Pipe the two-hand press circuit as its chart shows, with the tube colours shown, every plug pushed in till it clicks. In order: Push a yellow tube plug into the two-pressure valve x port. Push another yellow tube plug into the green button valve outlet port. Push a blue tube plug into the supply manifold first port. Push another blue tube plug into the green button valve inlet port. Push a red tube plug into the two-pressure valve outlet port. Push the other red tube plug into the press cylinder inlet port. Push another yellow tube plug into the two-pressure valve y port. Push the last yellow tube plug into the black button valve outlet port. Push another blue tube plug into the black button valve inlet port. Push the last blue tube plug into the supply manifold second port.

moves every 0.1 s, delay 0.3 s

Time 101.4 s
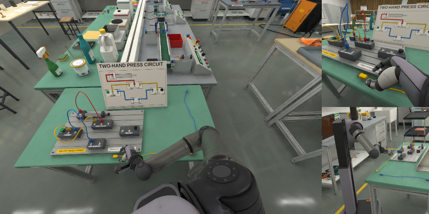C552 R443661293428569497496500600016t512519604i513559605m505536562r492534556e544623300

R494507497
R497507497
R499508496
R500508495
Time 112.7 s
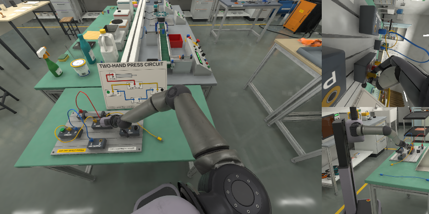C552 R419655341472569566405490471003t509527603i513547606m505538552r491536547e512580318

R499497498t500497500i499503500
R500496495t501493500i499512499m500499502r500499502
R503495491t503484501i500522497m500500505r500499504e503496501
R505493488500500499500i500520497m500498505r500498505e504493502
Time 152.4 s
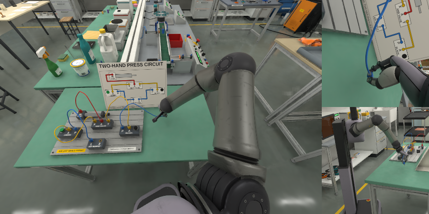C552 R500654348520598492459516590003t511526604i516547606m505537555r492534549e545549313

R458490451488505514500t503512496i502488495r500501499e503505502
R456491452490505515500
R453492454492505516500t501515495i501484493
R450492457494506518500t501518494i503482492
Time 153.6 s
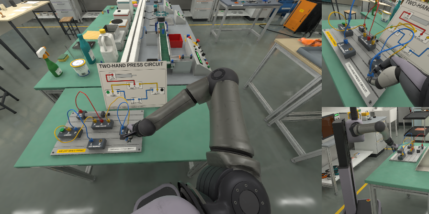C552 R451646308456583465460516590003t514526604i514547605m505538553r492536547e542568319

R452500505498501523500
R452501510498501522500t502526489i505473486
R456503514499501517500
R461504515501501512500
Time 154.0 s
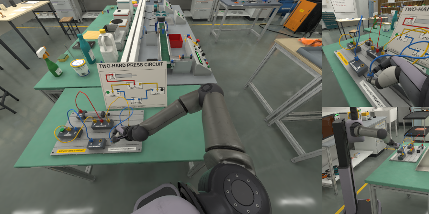C552 R433645308434566464459508591003t514526604i514547606m505538553r492536547e538584319

R470506514502500507500
R479508511502500504500t502527489i506472485
R488506507501500502500t502525490i505474487
Rt501517494i504481492r500501499
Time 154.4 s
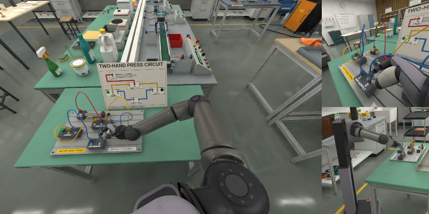C552 R419645313424554465459502591003t514526604i514547606m505538553r492536547e531595318

Rt500513496i503485494
hold
hold
hold
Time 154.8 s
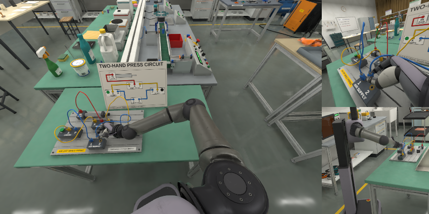C552 R416647315423553465459500591004t514526604i514547606m505538553r492537546e528597317

R500500499
hold
R499501498500500496500
R499502497499500492500
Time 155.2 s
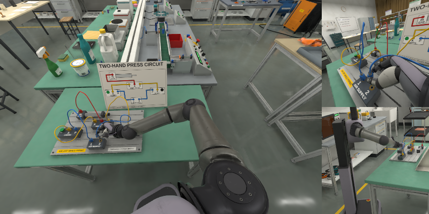C552 R416647315423553465459500591003t511526604i517546606m505538553r492537546e528597317

R499502496498500489500
R499503496498500488500e483476504
R499503496498500488500t503515496i499484494r500500501
R499504497498500488500t503514496i499485494
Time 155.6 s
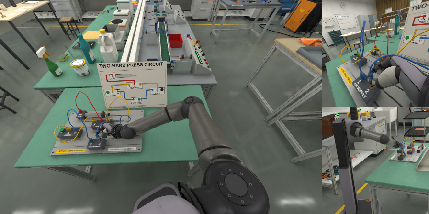C552 R416648314427558464459504591003t511526604i517546606m505538553r492537546e525592318

R500504498499500491500
R500505499
R500506498
R500506499500500499500
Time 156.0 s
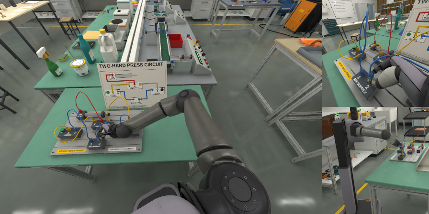C552 R416650313435566463460512591004t511526604i513547606m505538553r492537547e520585319

Rt502516495i503483493
Rt502518494i504481492
Rt502521493i504478490
Rt502523491i504476488
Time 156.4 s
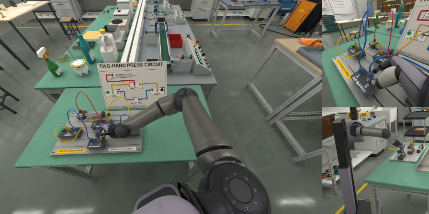C552 R416651314436567463460512591004t513526605i514546606m505538553r492537547e519585319

Rt502526490i505474487
Rt503528488i506472485
R500502498
R500498498
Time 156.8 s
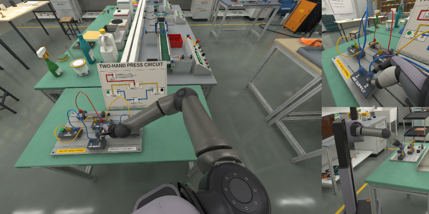C552 R416651314436567463460512591004t513526604i514546606m505538553r492537547e519584319

R498493500
R493489504
R490487507t502522492i504477489
Rt501514496i503484494r500500499
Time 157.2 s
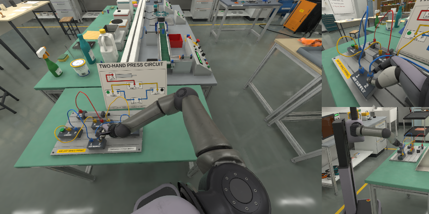C552 R416650313436567463460513591003t513526604i513546606m505538553r492537547e519583319

hold
hold
Rt502515496
hold
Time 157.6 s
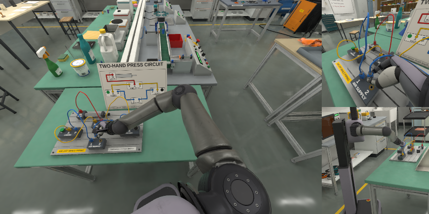C552 R414647315436567463460513591004t512526605i516546606m505538553r492537546e517580319

hold
hold
hold
hold
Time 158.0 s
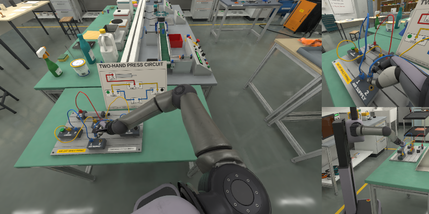C552 R414647316436567463460513591004t511526605i517546606m505538553r492537546e517580319

hold
hold
hold
hold
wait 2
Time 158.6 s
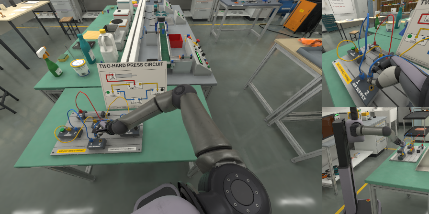C552 R414647315436567463460513591004t511526605i517546606m505538553r492537546e517580319

hold
hold
hold
hold
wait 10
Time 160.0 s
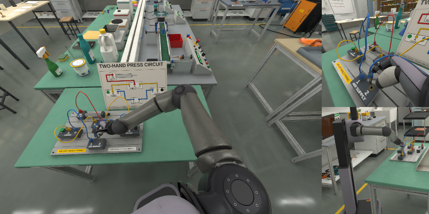C552 R414647316436567463460513591004t510526605i517546606m505538553r492537546e517580319

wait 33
R502502497
R504504495499500500500
R506506493498500500500
R506506493498500499500
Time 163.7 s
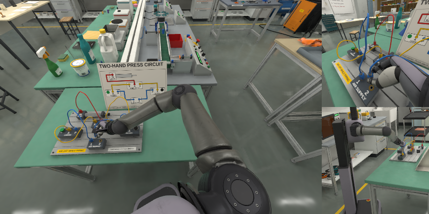C552 R414647315436567463460513591003t510526605i517546606m505538553r492537546e517581319

R505506495
R502506497
R500506499
R500506499
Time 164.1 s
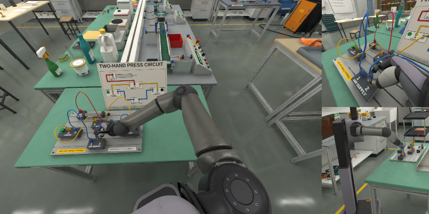C552 R416649314436567461460515591003t510526605i517546606m505538553r492537546e518582319

R500504499
hold
Rt503518494i500482492r500500501
Rt504521493i501479491
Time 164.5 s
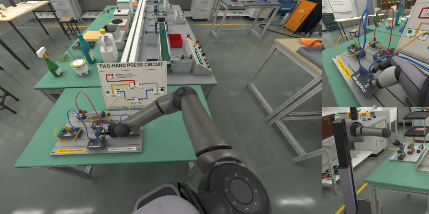C552 R416651313437567461460515591003t511526605i517546606m505538553r492537546e518583319

Rt504523492i502476489
Rt505526490i504474487
R500503499t506533485i507468481
R500506498t506534484i507467480
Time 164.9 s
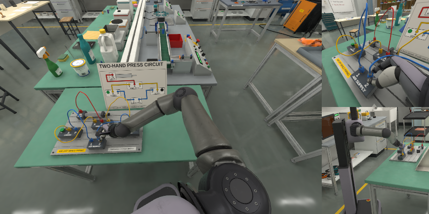C552 R416652313437567461460515591004t510526605i514546606m505538553r492537547e518584319

R500509498
R500512497
R500512498
R501513497
